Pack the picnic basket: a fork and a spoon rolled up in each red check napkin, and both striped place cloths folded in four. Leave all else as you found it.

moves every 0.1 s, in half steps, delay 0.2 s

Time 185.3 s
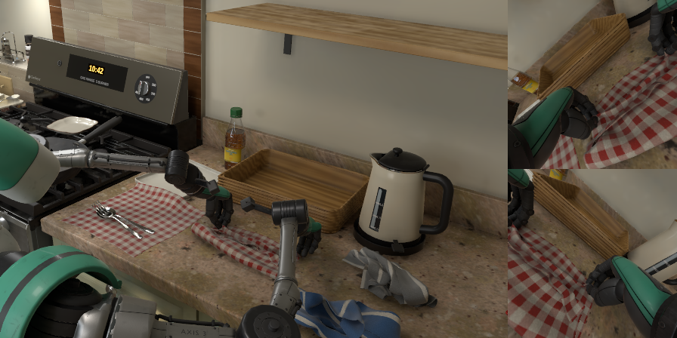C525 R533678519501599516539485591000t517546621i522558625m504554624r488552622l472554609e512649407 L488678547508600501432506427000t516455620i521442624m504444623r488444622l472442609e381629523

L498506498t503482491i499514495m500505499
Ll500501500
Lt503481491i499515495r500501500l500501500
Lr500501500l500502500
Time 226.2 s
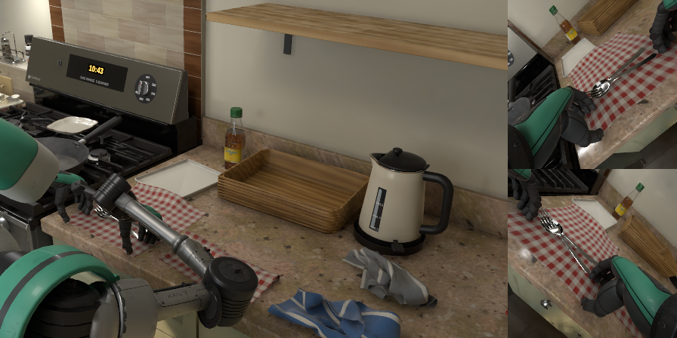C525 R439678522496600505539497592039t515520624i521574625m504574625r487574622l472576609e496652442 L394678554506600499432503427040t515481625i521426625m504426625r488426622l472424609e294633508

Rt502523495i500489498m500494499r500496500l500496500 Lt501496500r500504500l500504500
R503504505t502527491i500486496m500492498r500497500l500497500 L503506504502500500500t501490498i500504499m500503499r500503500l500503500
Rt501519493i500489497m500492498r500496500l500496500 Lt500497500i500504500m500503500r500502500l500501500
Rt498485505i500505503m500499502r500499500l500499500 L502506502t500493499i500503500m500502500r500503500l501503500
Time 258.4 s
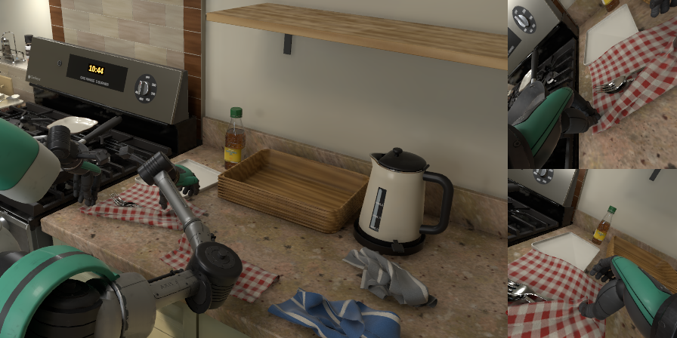C525 R456668563488593534550476583060t515509624i521584625m504584625r487584622l472587610e488650451 L400675565495600495474494404000t514454624i522450625m505450626r488453622l472451609e312631522

hold
hold
hold
hold
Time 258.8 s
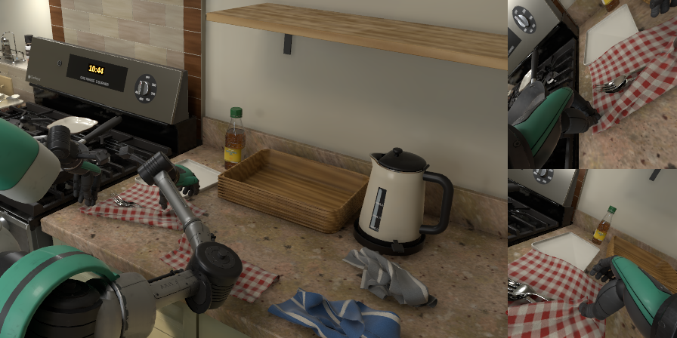C525 R456668563488593534550476583060t515509624i521584625m504584625r487584622l472587610e488650451 L400675565495600495474494404000t514454624i522450625m505450626r488453622l472451609e312631522

hold
hold
hold
hold
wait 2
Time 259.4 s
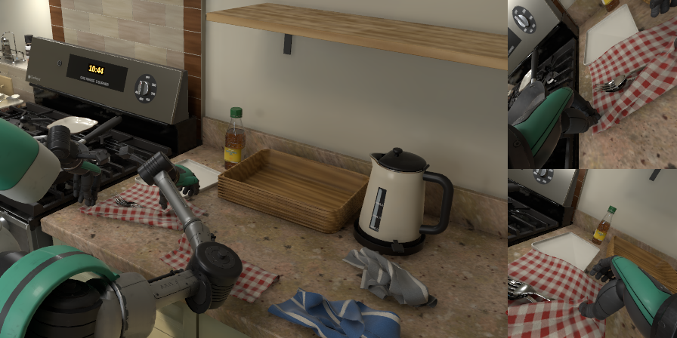C525 R456668563488593534550476583060t515509624i521584625m504584625r487584622l472587610e488650451 L400675565495600495474494404000t514454624i522450625m505450626r488453622l472451609e312631522

hold
hold
hold
hold
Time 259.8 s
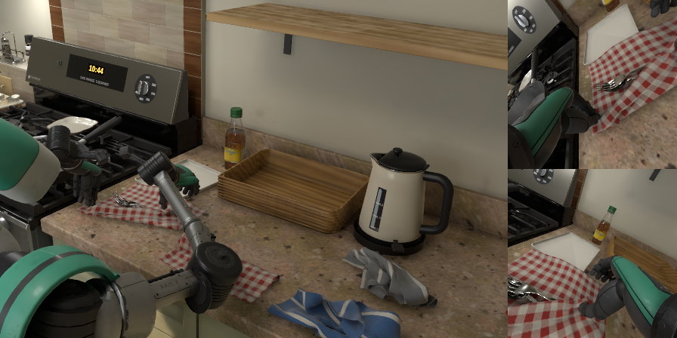C525 R456668563488593534550476583060t515509624i521584625m504584625r487584622l472587610e488650451 L400675565495600495474494404000t514454624i522450625m505450626r488453622l472451609e312631522

hold
hold
hold
hold
hold
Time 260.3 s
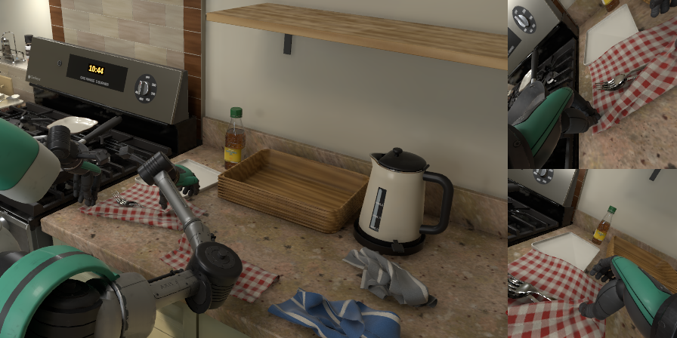C525 R456668563488593534550476583060t515509624i521584625m504584625r487584622l472587610e488650451 L400675565495600495474494404000t514454624i522450625m505450626r488453622l472451609e312631522

hold
hold
hold
hold
hold
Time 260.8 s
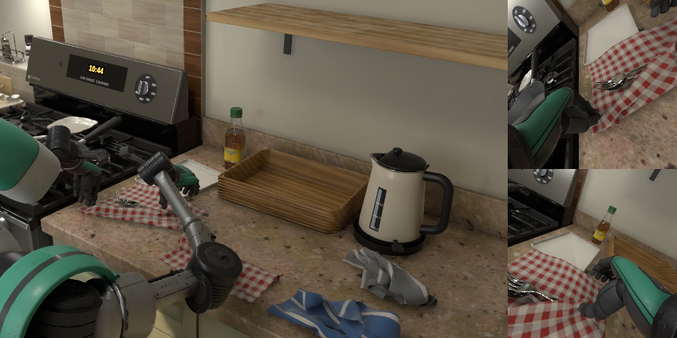C525 R456668563488593534550476583060t515509624i521584625m504584625r487584622l472587610e488650451 L400675565495600495474494404000t514454624i522450625m505450626r488453622l472451609e312631522

hold
hold
hold
hold
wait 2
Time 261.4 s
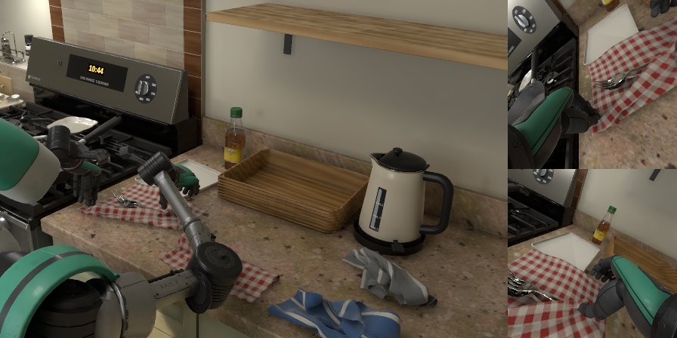C525 R456668563488593534550476583060t515509624i521584625m504584625r487584622l472587610e488650451 L400675565495600495474494404000t514454624i522450625m505450626r488453622l472451609e312631522

hold
hold
hold
hold
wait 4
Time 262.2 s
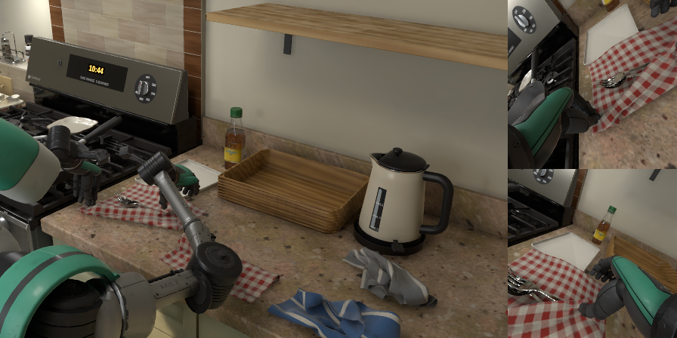C525 R456668563488593534550476583060t515509624i521584625m504584625r487584622l472587610e488650451 L400675565495600495474494404000t514454624i522450625m505450626r488453622l472451609e312631522

hold
hold
hold
hold
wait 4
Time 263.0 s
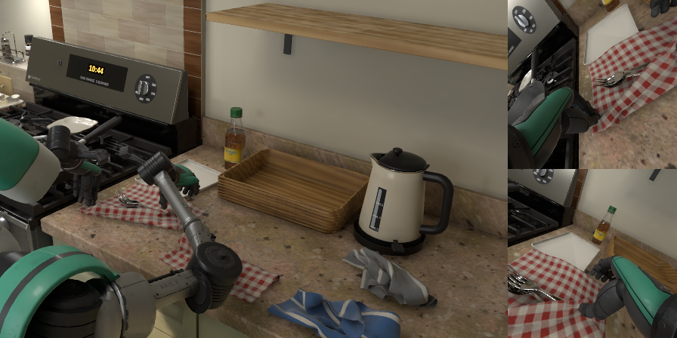C525 R456668563488593534550476583060t515509624i521584625m504584625r487584622l472587610e488650451 L400675565495600495474494404000t514454624i522450625m505450626r488453622l472451609e312631522

hold
hold
hold
hold
hold
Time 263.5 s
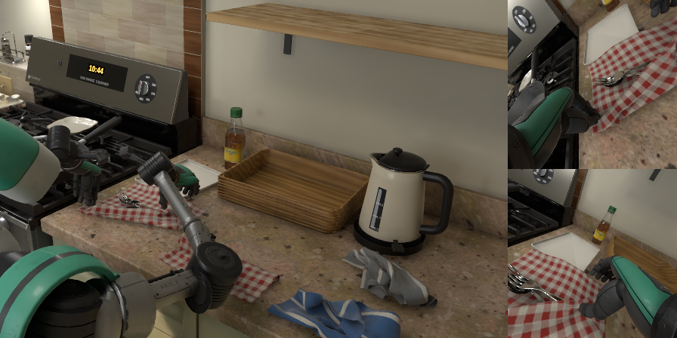C525 R456668563488593534550476583060t515509624i521584625m504584625r487584622l472587610e488650451 L400675565495600495474494404000t514454624i522450625m505450626r488453622l472451609e312631522

hold
hold
hold
hold
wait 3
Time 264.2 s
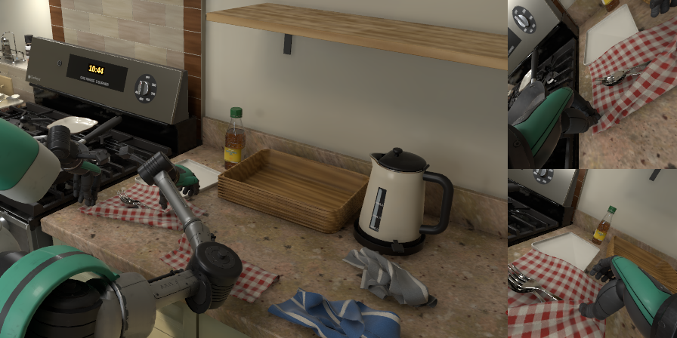C525 R456668563488593534550476583060t515509624i521584625m504584625r487584622l472587610e488650451 L400675565495600495474494404000t514454624i522450625m505450626r488453622l472451609e312631522

hold
hold
hold
hold
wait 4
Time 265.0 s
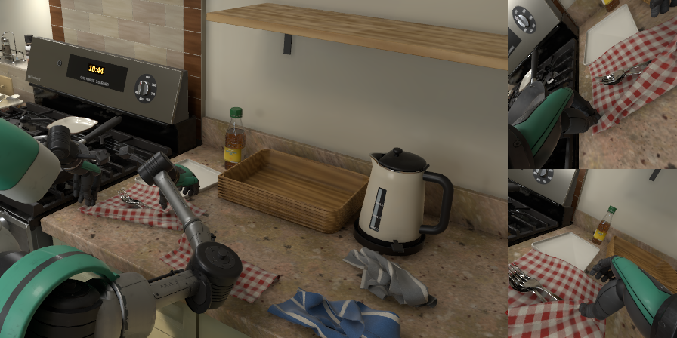C525 R456668563488593534550476583060t515509624i521584625m504584625r487584622l472587610e488650451 L400675565495600495474494404000t514454624i522450625m505450626r488453622l472451609e312631522

hold
hold
hold
hold
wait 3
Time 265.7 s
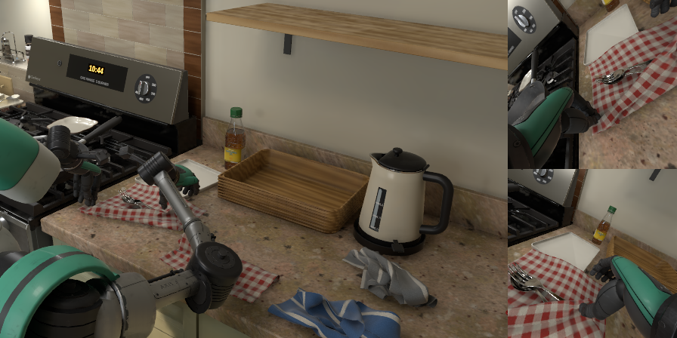C525 R456668563488593534550476583060t515509624i521584625m504584625r487584622l472587610e488650451 L400675565495600495474494404000t514454624i522450625m505450626r488453622l472451609e312631522

hold
hold
hold
hold
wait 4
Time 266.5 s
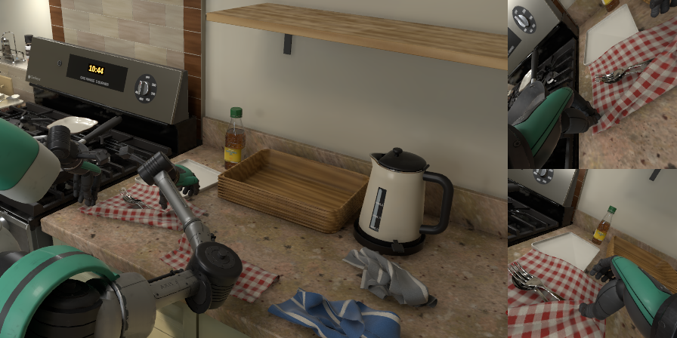C525 R456668563488593534550476583060t515509624i521584625m504584625r487584622l472587610e488650451 L400675565495600495474494404000t514454624i522450625m505450626r488453622l472451609e312631522

hold
hold
hold
hold
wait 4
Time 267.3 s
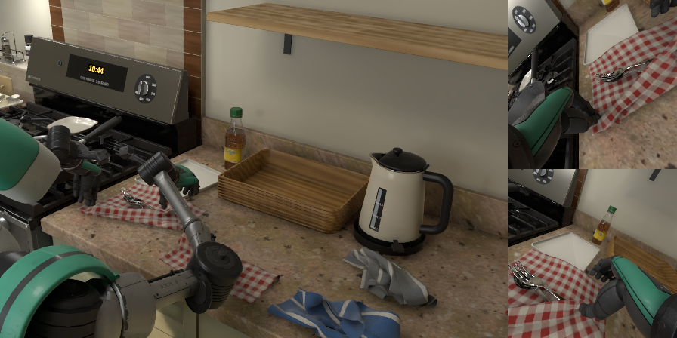C525 R456668563488593534550476583060t515509624i521584625m504584625r487584622l472587610e488650451 L400675565495600495474494404000t514454624i522450625m505450626r488453622l472451609e312631522

hold
hold
hold
hold
hold
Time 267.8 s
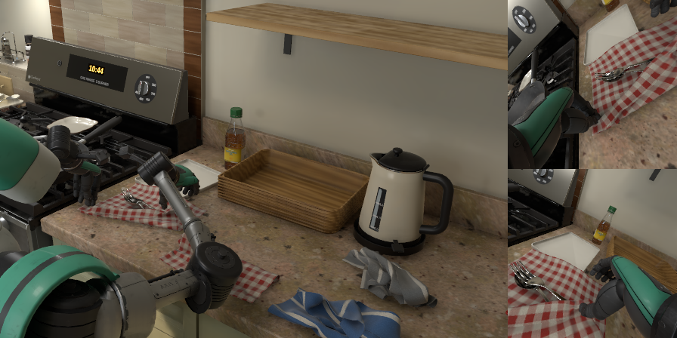C525 R456668563488593534550476583060t515509624i521584625m504584625r487584622l472587610e488650451 L400675565495600495474494404000t514454624i522450625m505450626r488453622l472451609e312631522

hold
hold
hold
hold
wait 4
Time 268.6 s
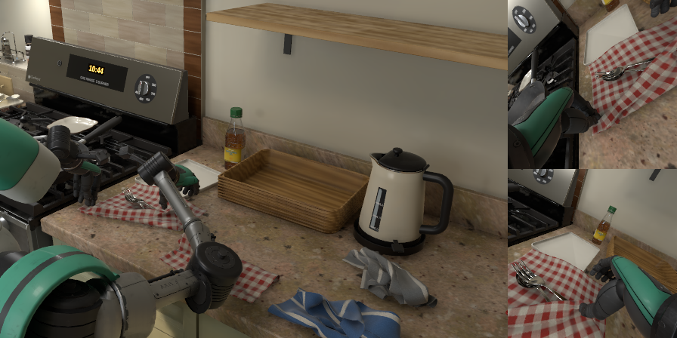C525 R456668563488593534550476583060t515509624i521584625m504584625r487584622l472587610e488650451 L400675565495600495474494404000t514454624i522450625m505450626r488453622l472451609e312631522

hold
hold
hold
hold
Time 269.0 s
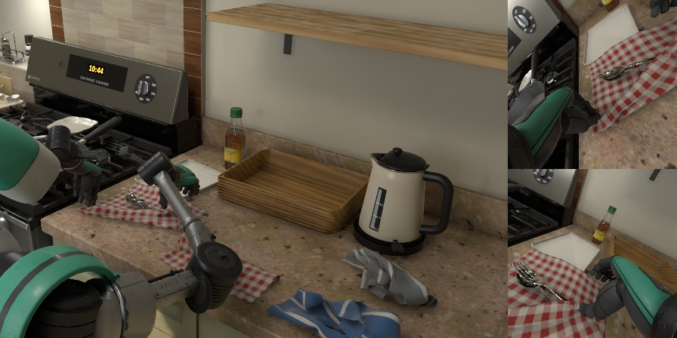C525 R456668563488593534550476583060t515509624i521584625m504584625r487584622l472587610e488650451 L400675565495600495474494404000t514454624i522450625m505450626r488453622l472451609e312631522

hold
hold
hold
hold
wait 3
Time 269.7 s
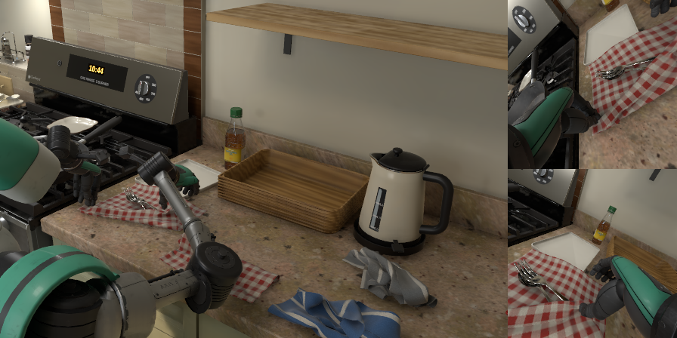C525 R456668563488593534550476583060t515509624i521584625m504584625r487584622l472587610e488650451 L400675565495600495474494404000t514454624i522450625m505450626r488453622l472451609e312631522

hold
hold
hold
hold
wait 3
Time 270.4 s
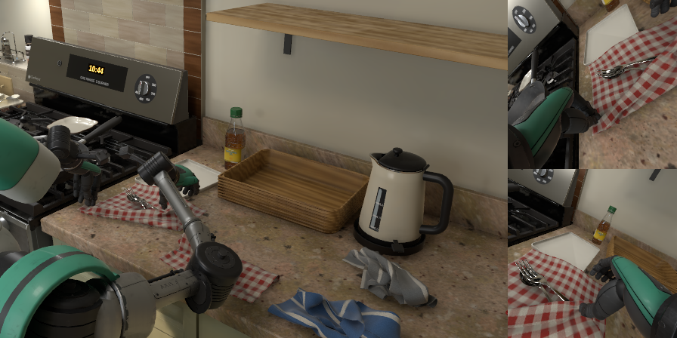C525 R456668563488593534550476583060t515509624i521584625m504584625r487584622l472587610e488650451 L400675565495600495474494404000t514454624i522450625m505450626r488453622l472451609e312631522

hold
hold
hold
hold
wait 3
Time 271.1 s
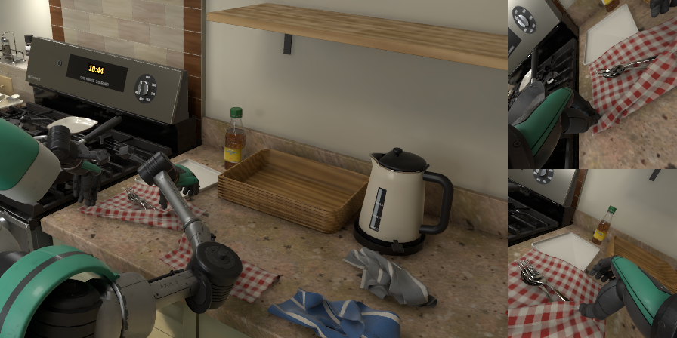C525 R456668563488593534550476583060t515509624i521584625m504584625r487584622l472587610e488650451 L400675565495600495474494404000t514454624i522450625m505450626r488453622l472451609e312631522

hold
hold
hold
hold
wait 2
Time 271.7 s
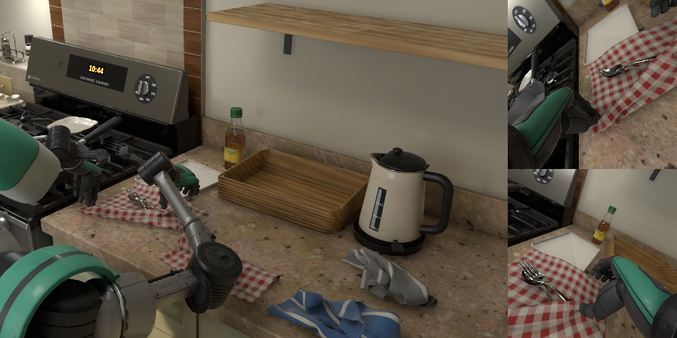C525 R456668563488593534550476583060t515509624i521584625m504584625r487584622l472587610e488650451 L400675565495600495474494404000t514454624i522450625m505450626r488453622l472451609e312631522

hold
hold
hold
hold
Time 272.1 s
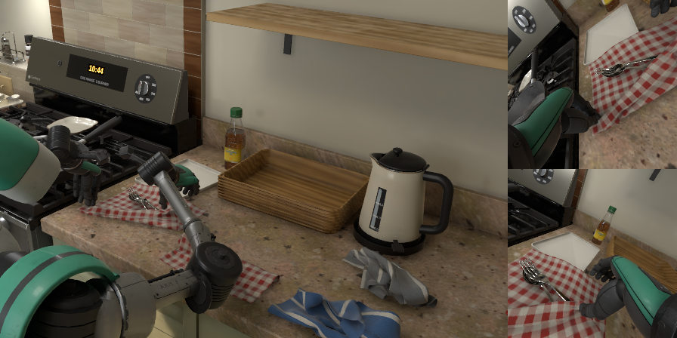C525 R456668563488593534550476583060t515509624i521584625m504584625r487584622l472587610e488650451 L400675565495600495474494404000t514454624i522450625m505450626r488453622l472451609e312631522

hold
hold
hold
hold
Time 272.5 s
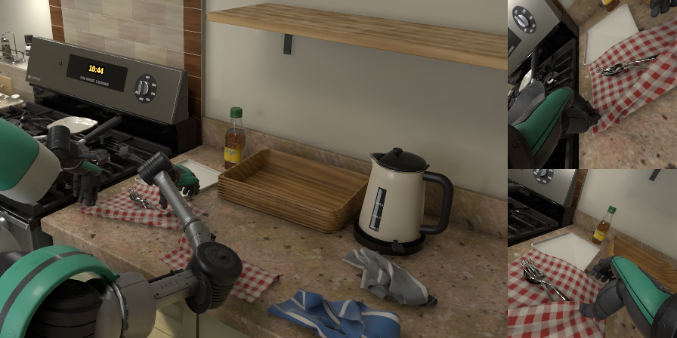C525 R456668563488593534550476583060t515509624i521584625m504584625r487584622l472587610e488650451 L400675565495600495474494404000t514454624i522450625m505450626r488453622l472451609e312631522

hold
hold
hold
hold
hold
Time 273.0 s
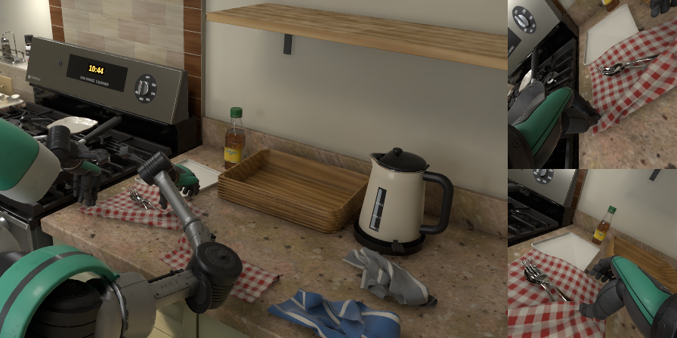C525 R456668563488593534550476583060t515509624i521584625m504584625r487584622l472587610e488650451 L400675565495600495474494404000t514454624i522450625m505450626r488453622l472451609e312631522

hold
hold
hold
hold
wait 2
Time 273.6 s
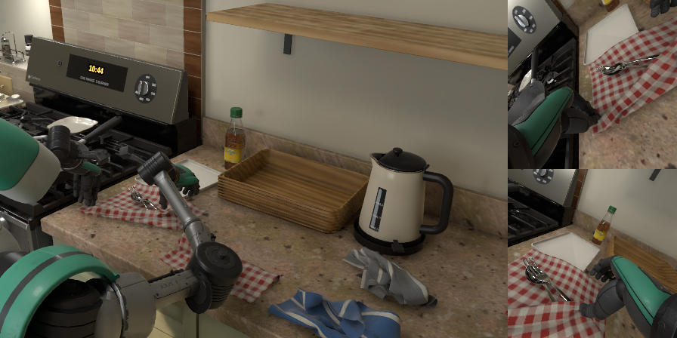C525 R456668563488593534550476583060t515509624i521584625m504584625r487584622l472587610e488650451 L400675565495600495474494404000t514454624i522450625m505450626r488453622l472451609e312631522

hold
hold
hold
hold
hold
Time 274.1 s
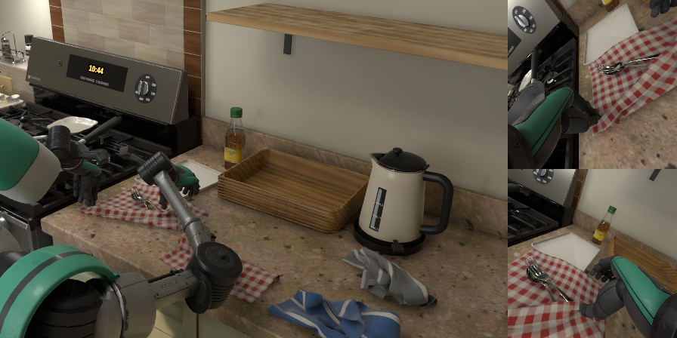C525 R456668563488593534550476583060t515509624i521584625m504584625r487584622l472587610e488650451 L400675565495600495474494404000t514454624i522450625m505450626r488453622l472451609e312631522

hold
hold
hold
R500498500496500501500 L500498498498502500500
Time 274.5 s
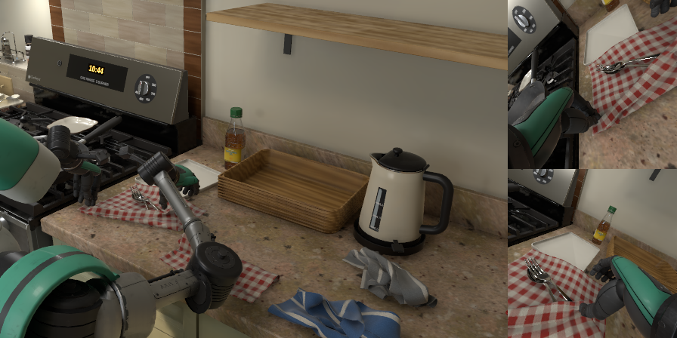C525 R456668563488593534550476583060t515509624i521584625m504584625r487584622l472587610e488650451 L400675565495600495474494404000t514454624i522450625m505450626r488453622l472451609e312631522

R502498500492500500500t500501500i500499500l500499500 L500496498496506501500t504479490i498513495m499507496r500498500l500499500
R502498500484498501500e494472511 L502492498492510502500t502497497i499500499m499497499r500493500l499493500
R502498500478498502500r500499500e491458516 L502490498488512502500t501503500i499498500m499498499r500495500l499495500
R504496501476498503500t500501500m500499500 L504490497488516500500t501510501i499494500m500493501r500491500l500492500
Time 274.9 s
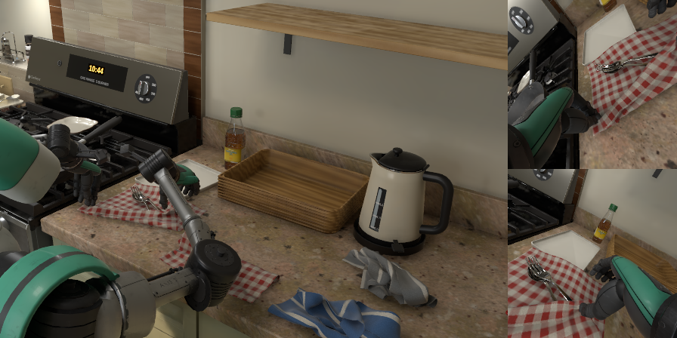C525 R456668563488595530550480584059t515509624i521584625m504584625r487584622l472586610e488649452 L400674564494600493471491405000t514453624i523450625m504450626r488452622l472450609e312631522

R504498501474496503500m501500500l500499500 L503490495488516500500t501506501i499498499m500497500r500497500l501497500
R504498501475496505500t500505500i500497500m500499500r500499500 L501490496488516500500t501509501i500494500m500493500r500493500l501494500
R504498501475496505500t500502500i500498500m500498500r500499500 L502488498488516500500t500503500i499498500m500498500r500498500l501498500
R504498501474498503500t500504500i500498500r500499500l500499500 L504488497488518500500t500507500i500493500m500493500r500493500l500493500
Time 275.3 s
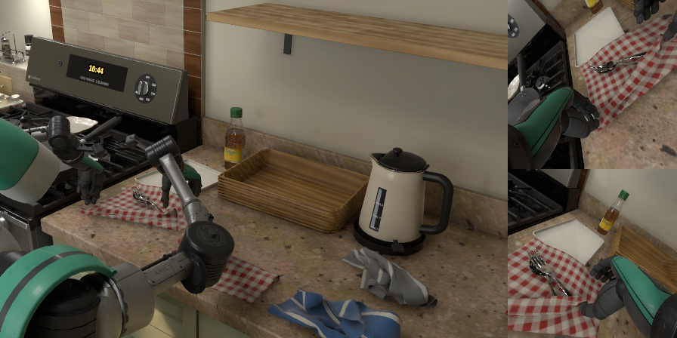C525 R457668562484598512548497588058t515510624i521583625m504583625r487584622l472585610e484642456 L401672563492598485461483410001t515461624i522445625m504445625r488444622l472443609e313630522

R502496502474498503500t500499500m500498500r500498500 L504490497488516502500t500502500i500498500m500498500r500498500l500497500
R502498500474496503500t500499500 L502490498488516502500t500507500i500493500m500493500r500493500l500493500
R502500500474496503500t499500500m500500501l500499500 L501488496488516500500t500502500i500498500m500498500r500498500l500498500
R504500501476498503500t500501500m500499500e440458527 L503490495488516500500t500507500i500493500m500493500r500493500l500493500
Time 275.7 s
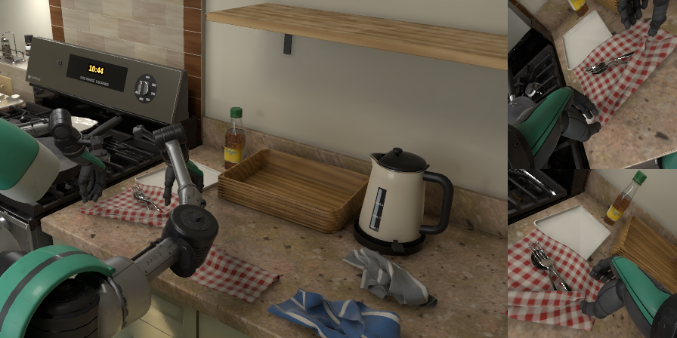C525 R457668562480598492546516587053t515513624i521581625m504581625r487582622l472584610e477636462 L401670563488597477450474417012t515467624i521440625m504439625r488439622l472437609e315630523

R502500502478498502500 L504492497488514500500t500502500i500498500m500499500r500499500l500498500
R504504499486498501500 L502496500492510502500t500507500i500493500m500494500r500494500l500493500e507492503
R499510496492498500500 L502500500496506501500t500510500i500490500m500490500r500490500l500490500
R501514496 L504504499t500514500i500486500m500486500r500489500l501488500
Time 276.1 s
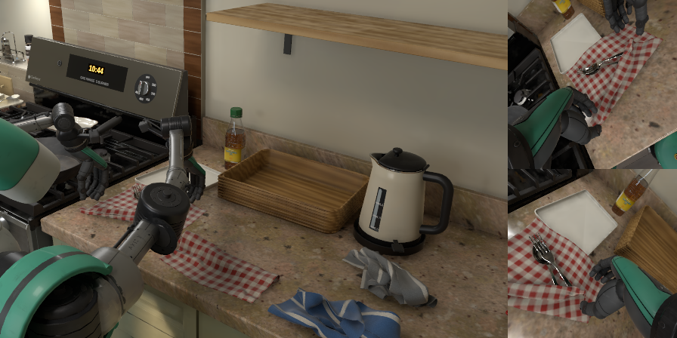C525 R457668561478594475543532584052t515513624i521581625m504580625r487581622l472583610e464629467 L402668562485594470442467426023t515472624i521434625m504434625r487434622l472431609e317630524

R499516496e514502497 L504508499r500490500l500491500
R499516496500502500500e521502492 L502508500
R498512492e523504493 L502508500
R494508489e527504492 L500506500
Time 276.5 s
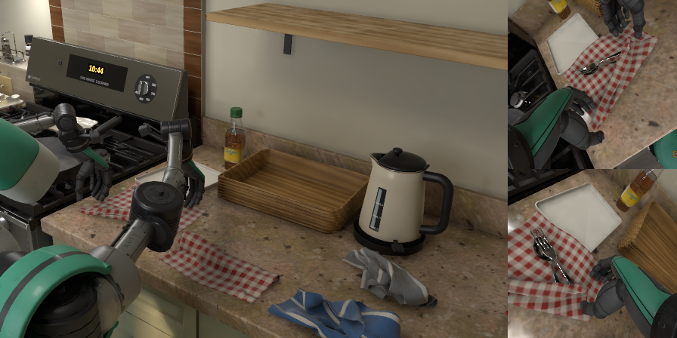C525 R457672560479594473543534584052t515514624i521581625m504580625r487581622l472583610e461628468 L402669562484594469441466427050t515486624i521420625m504420625r487421622l472418610e318629525

R493504487e529500490 L500504500
R493502485e529498490 L500504500
R492500483e528496488 L500502500
R492500481 L500504500
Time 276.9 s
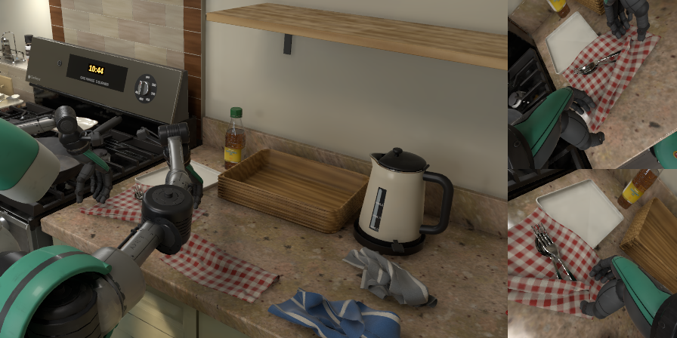C525 R456673558479594473543534584052t515514624i521581625m504580625r487581622l472583610e467629466 L402671562484594469441466427052t515487624i521420625m504420625r487419622l472418610e318630525

R492498481
R490500484 L500504498
R490500484
R492500483 L500504500
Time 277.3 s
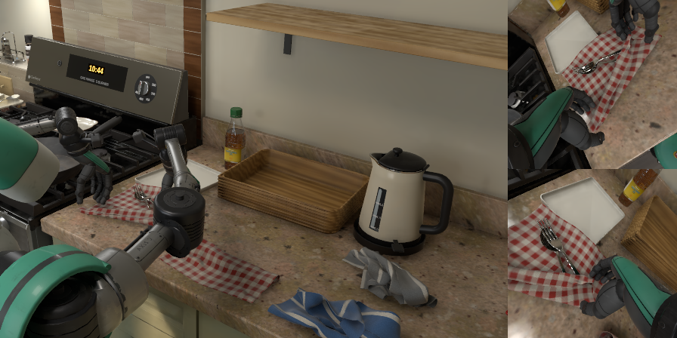C525 R454673554478594473543534584052t515514624i521581625m504580625r487581622l472583610e473628464 L402672562484594469441466427052t515487624i521420625m504420625r487419622l472418610e318629525

R492500483
R492500483 L500504498
R490500482
R490500484 L500502498
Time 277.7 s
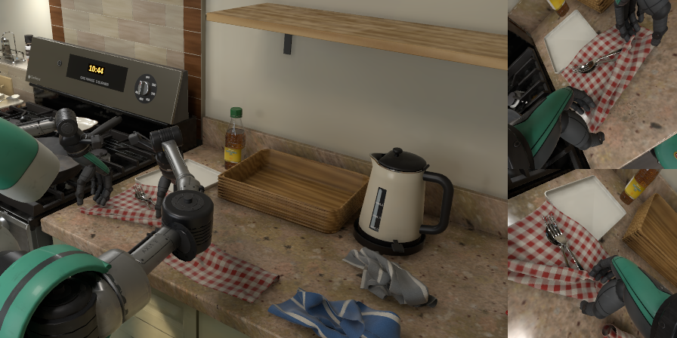C525 R453673551478594473543534584052t515514624i521581625m504580625r487581622l472583610e476629462 L403672562484594469441466427052t515487624i521420625m504420625r487419622l472418610e318630525

R490500484 L502502498
R492500483
R492500483 L500504498
R490500484
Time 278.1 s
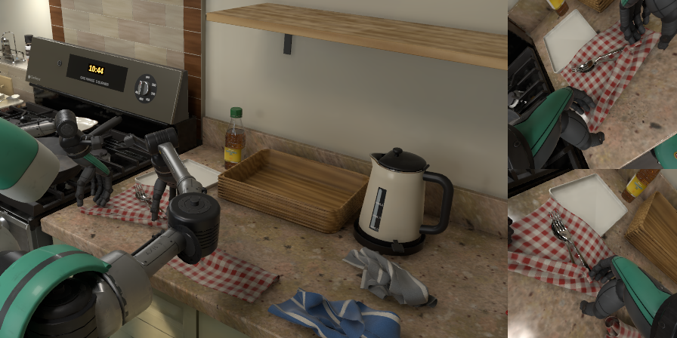C525 R451673548478594473543534584052t515514624i521581625m504580625r487581622l472583610e480629460 L403673562484594469441466427052t515487624i521420625m504420625r487419622l472418610e318630524

R490502484 L500502498
R490502484 L502502498
R490500484
R490500484 L499502496
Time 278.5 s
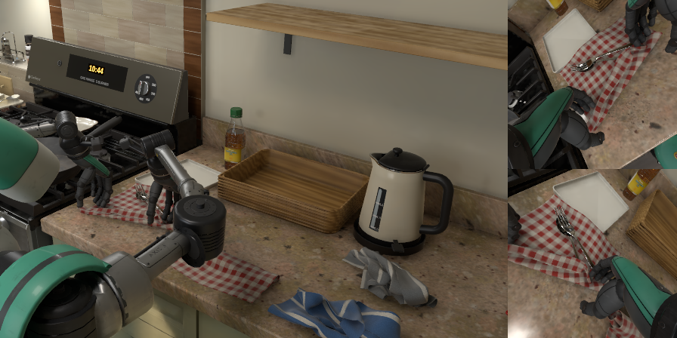C525 R449674544478594473543534584052t515514624i521581625m504580625r487581622l472583610e482629458 L403674561484594469441466427052t515487624i521420625m504420625r487419622l472418610e317630524

R490500484 L497502495
R490500484 L494502493
R490500484 L494500493
R491502486 L494498491
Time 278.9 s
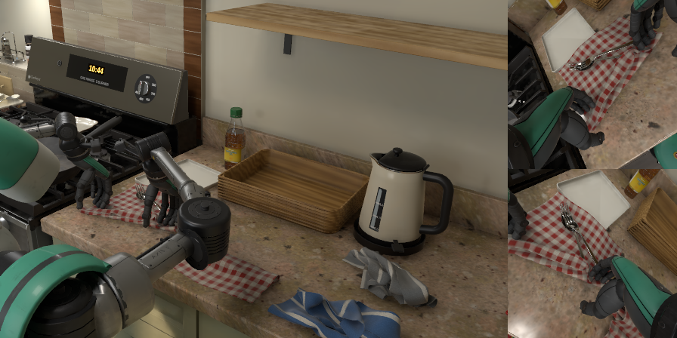C525 R447674541478594474543533584052t515514624i521581625m504580625r487581622l472583610e485629456 L402675561484594469441466427052t515487624i521420625m504420625r487419622l472418610e317630524

R491502486 L494498491
R490502484 L494500491
R490500484 L494500489
R490500484 L494500489
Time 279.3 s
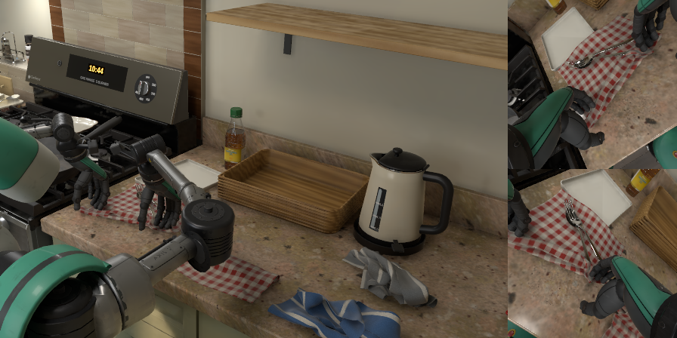C525 R445674538478594474543533584052t515514624i521581625m504580625r487581622l472583610e486629455 L401675559484594470441466427052t515487624i521420625m504420625r487419622l472418610e315631523

R489500484 L494498491
R489500486 L494500489
R491500486 L494500489
R490500484 L491500487
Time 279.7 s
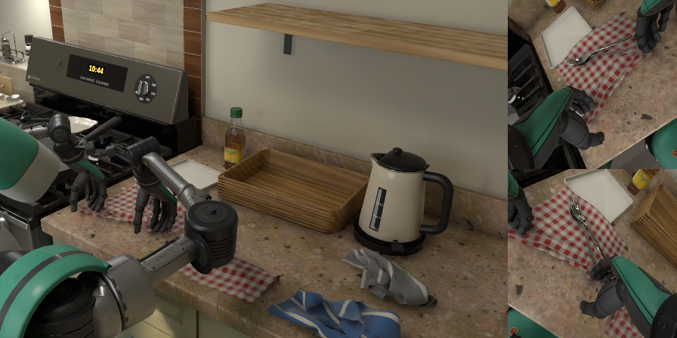C525 R442675534478594474543533584052t515514624i521581625m504580625r487581622l472583610e488629454 L400675557484594470441466427052t515487624i521420625m504420625r487419622l472418610e314631523

R490500484 L491498487
R490500484 L493498487
R491500486498500500500 L493500487
R492500489 L494500491
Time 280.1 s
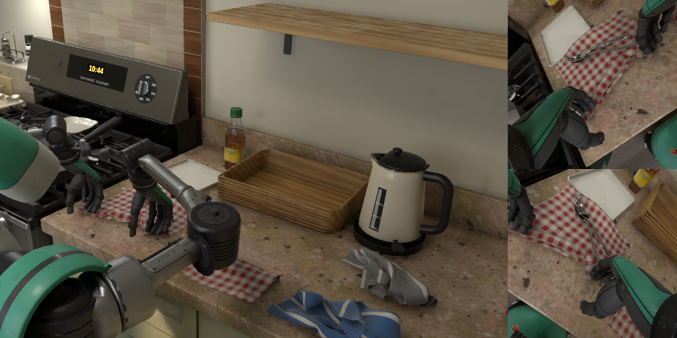C525 R440675531478594474543533584052t515514624i521581625m504580625r487581622l472583610e489630453 L398675554484594470441466427052t515487624i521420625m504420625r487419622l472418610e311631521

R494500493 L495500495
hold
hold
hold
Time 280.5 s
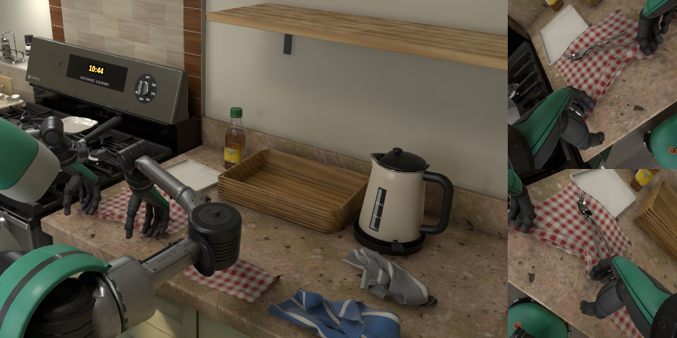C525 R439675529478594473543534583052t515514624i521581625m504580625r487581622l472583610e490630452 L397675553484594470441466427052t515487624i521420625m504420625r487419622l472418610e310631520

R500500498 L500500498
L499500496
R497502496 L497500495
R495504495 L494502493
R496504491 L494502491
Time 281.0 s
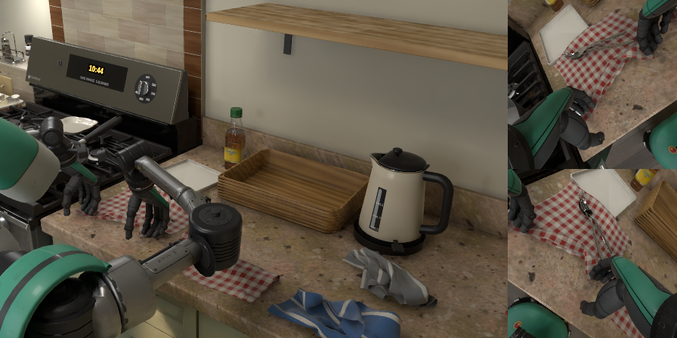C525 R439675529478594473543534583052t515514624i521581625m504580625r487581622l472583610e490630452 L397675552484594469441466427052t515487624i521420625m504420625r487419622l472418610e310631520

R498502488 L494502489
R497502484m500501500 L494500489
R496502482 L492500491
R496502482 L492500491
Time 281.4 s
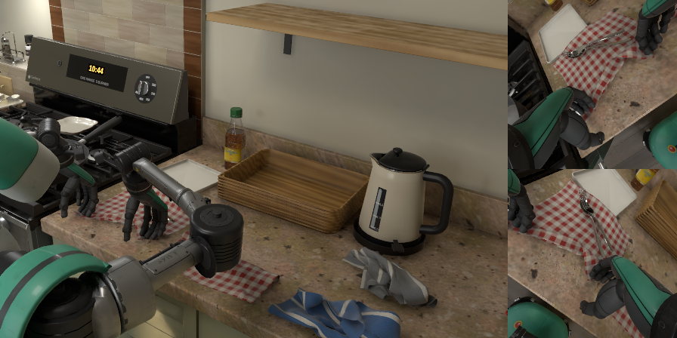C525 R438676527478594473543534584051t515514624i521580625m504580625r487581622l472583610e490630452 L396675550484594470441466427052t515487624i521420625m504420625r487419622l472418610e308631519

R496502482t500499500m500501501 L494500489
R496502482 L494500489
R498502482i500500501 L492500489
R498502480 L492502491
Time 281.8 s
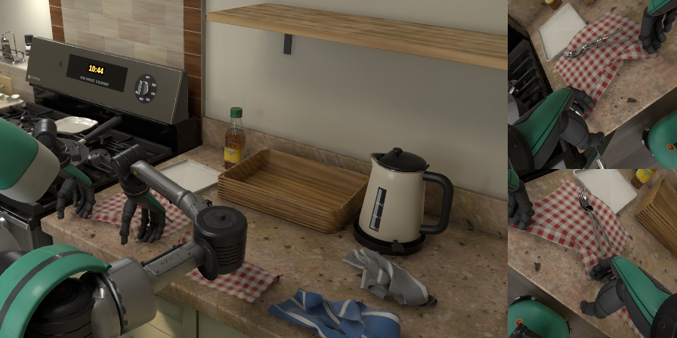C525 R437676524478594473543534584052t515513624i521580625m504580625r487581622l472583610e492630450 L394675548484594470441466427052t515487624i521420625m504420625r487419622l472418610e306631518

R496504480 L492502491
R496504482 L492500491
R498504482i500501500 L492500491
R498504480 L494500491
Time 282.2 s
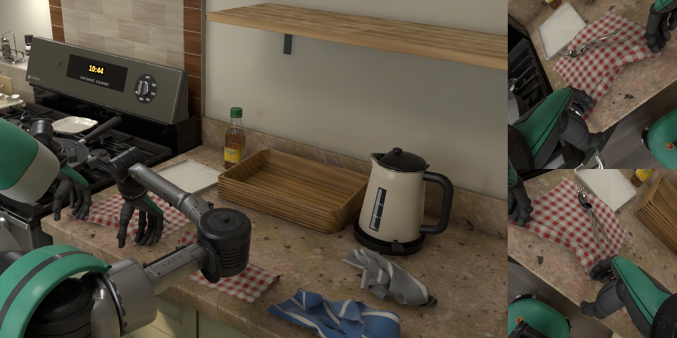C525 R437676520478594474543533584052t515513624i521580626m504580625r487581622l472583610e494630448 L392675546484594470441467427052t515487624i521420625m504420625r487419622l472418610e304631517

R498504480m500502500 L494500491i499500500
R498504482 L494500491
R498504482i500502499 L494500491
R496504480 L494500491
